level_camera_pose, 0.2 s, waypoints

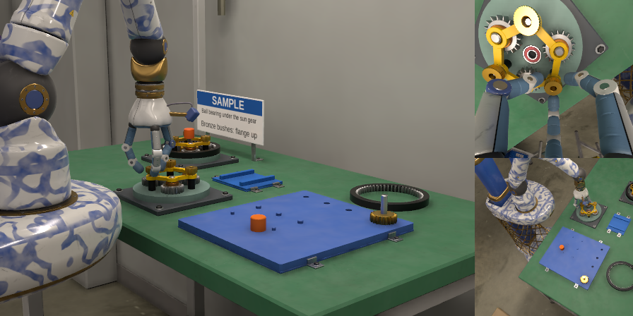R -181 327 1367, -1 100 1, -64 0 -77, 34, tips 0 -25 147, 21 12 147, -22 12 146. Base. Camera 1223, 0 22 98, 100 0 0
R455582592499600501436500423034t500500500i500500500m500500500 B500500500

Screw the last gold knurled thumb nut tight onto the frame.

R455582592499600501435500424029t500503500i497498500m502499500
